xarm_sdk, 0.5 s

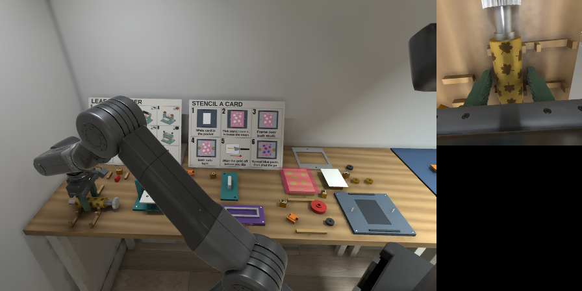R 666 198 33, 0 0 -100, -74 68 0, 50. Base. Camera -102 252 693, 63 -54 -56, -65 -76 0
arm.set_servo_cartesian([666.0, 198.2, 33.2, 180.0, -0.2, -132.5])
arm.set_gripper_position(387)
base.move(0.0, 0.0, 0.0)

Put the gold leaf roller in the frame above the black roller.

arm.set_servo_cartesian([665.8, 198.3, 32.3, 180.0, -0.3, -132.5])
arm.set_gripper_position(209)
